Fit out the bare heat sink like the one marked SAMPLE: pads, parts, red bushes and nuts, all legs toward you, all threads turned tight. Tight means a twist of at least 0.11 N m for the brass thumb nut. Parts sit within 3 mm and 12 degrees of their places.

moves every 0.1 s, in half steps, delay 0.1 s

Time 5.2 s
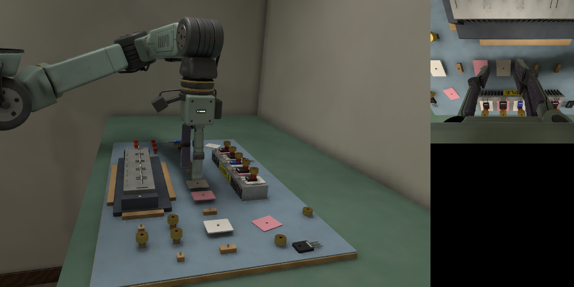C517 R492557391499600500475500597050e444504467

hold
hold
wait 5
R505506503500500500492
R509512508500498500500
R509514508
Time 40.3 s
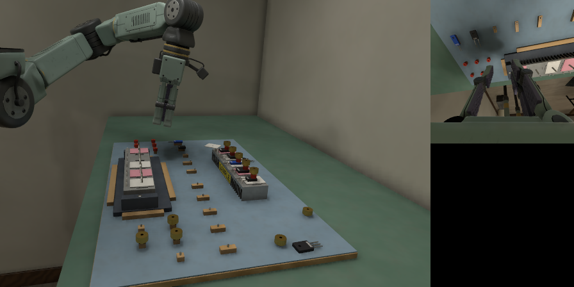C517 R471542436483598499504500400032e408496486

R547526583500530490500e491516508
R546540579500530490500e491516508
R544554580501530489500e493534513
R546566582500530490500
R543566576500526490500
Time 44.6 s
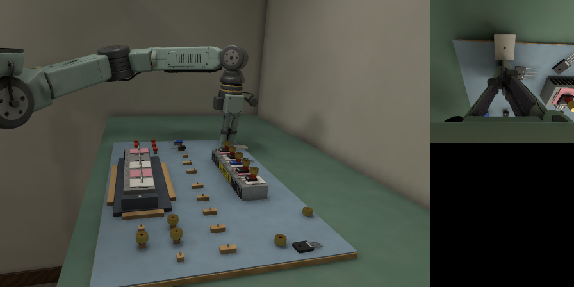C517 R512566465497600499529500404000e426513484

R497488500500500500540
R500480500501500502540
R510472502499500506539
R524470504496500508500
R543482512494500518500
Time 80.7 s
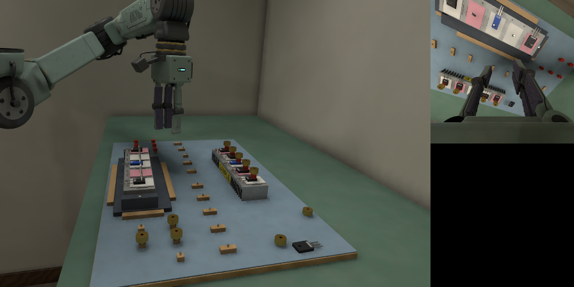C517 R478541415499600499433500574042e419495481

R565516584502438499500
R568526584502438499500e508520507
R567536582502438499500e519540510
R567544582502438499500
R564544579502440499500
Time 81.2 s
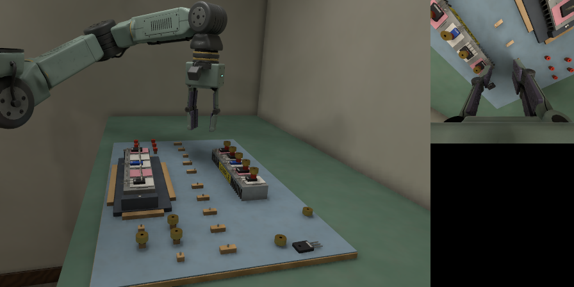C517 R496546436499600499404499526042e420498482

R560544575502444499500
R557546567502450499500
R542544548502464499500
R524538527503478497500
R510530510502490499500
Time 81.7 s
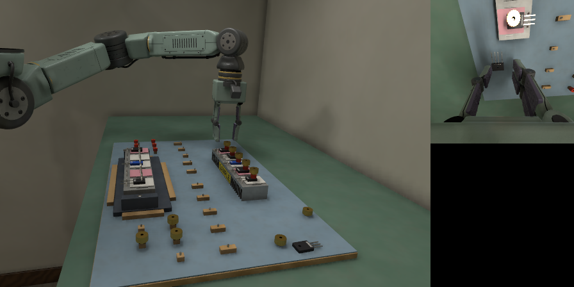C517 R511557454499600499402499480042e425504481

R504522502
R501512502
R500506500
R500504500
hold
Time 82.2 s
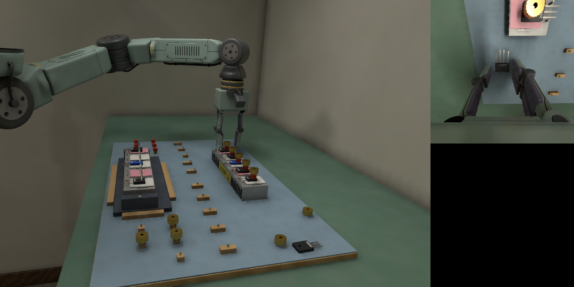C517 R513562456500600500403499476042e426506482

hold
hold
R499504498
R499510498
R500514500500498500500
R500514500
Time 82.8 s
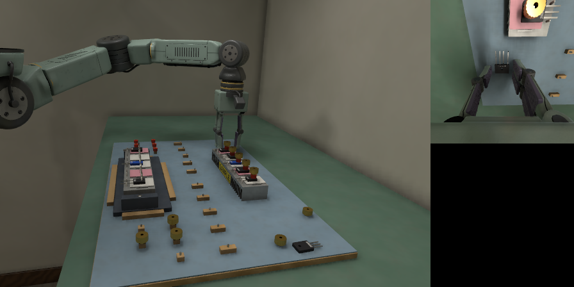C517 R512564456500600500403500476042e426506482

R500510500
R500504500502500499483
hold
hold
hold
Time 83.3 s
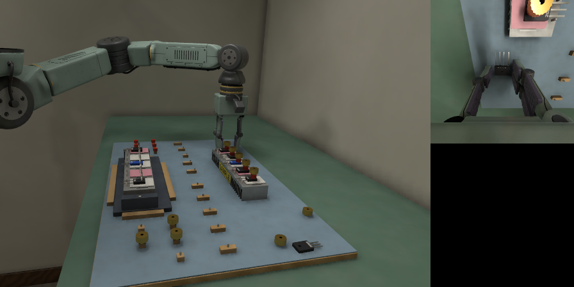C517 R512566456500600500403500475037e426507482

hold
hold
R500500500498500501495
R500494500
R500484500
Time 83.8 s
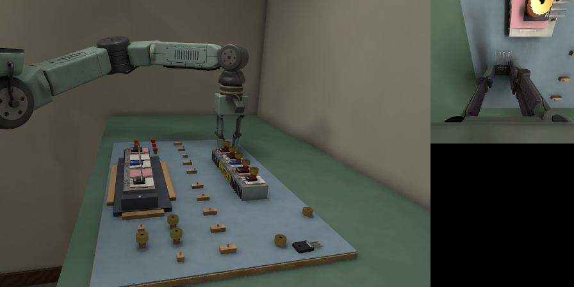C517 R512565456500600500403500475030e426507482

R500472500
R500464500
R497462497500504500500
R490462490500510500500
R471462474500524500500
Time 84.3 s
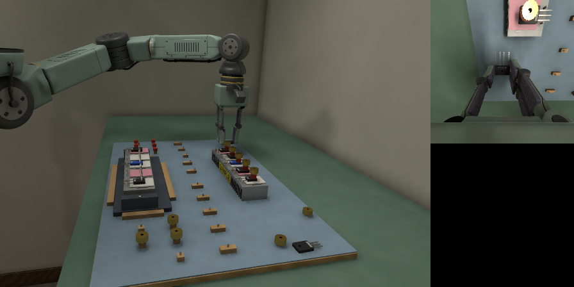C517 R512558455500600500403500476030e426504481

R453462455500540500500
R437460438500556500500
R429460431500564500500
R422462426498566501500
R421464425500568503500
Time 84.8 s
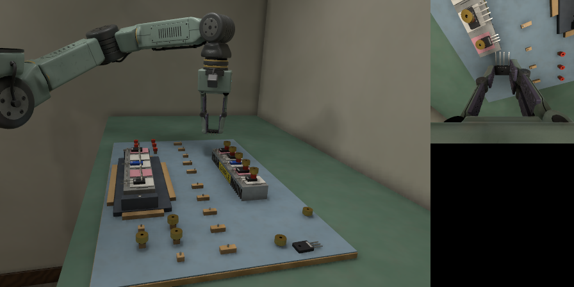C517 R499548443501600501401501515030e418499483

R422470426500568503500
R424478425498568501500
R421490425497568503500
R422504426500568503500
R423516424500568503500
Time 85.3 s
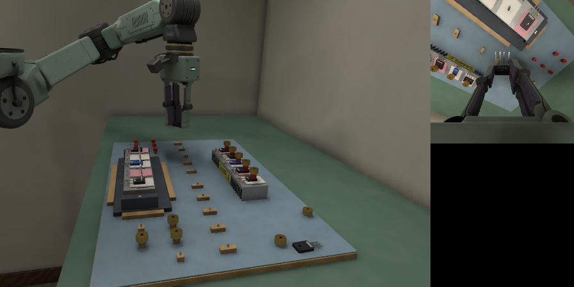C517 R478541424501600500428500570030e414500485

R426524428498566501500
R442528444498552501500
R459528459497536503500
R478522476498520504500
R492514491498508501500
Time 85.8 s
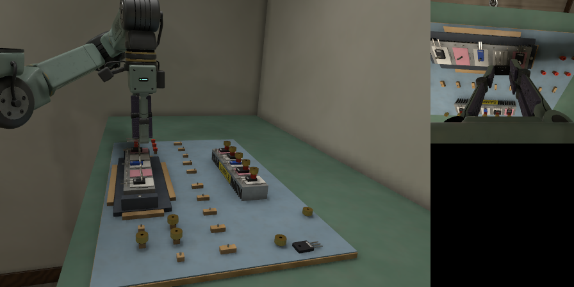C517 R461547408501600500471500596030e418506485

R499508498
R500506500
hold
hold
hold
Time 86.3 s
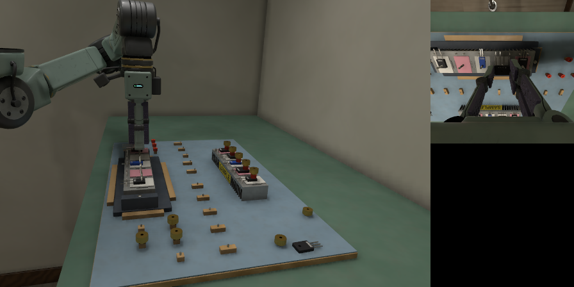C517 R460549407500600500475500597030e419507486

R500502500
R500506500
R498510501
R498512501
R500512500
R500510500
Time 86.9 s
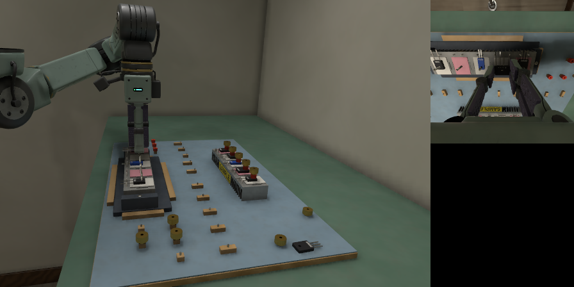C517 R460551407500600500475500597030e419508486

R500510500
R500510500e497496500
R500510500
R500510500
R500510500
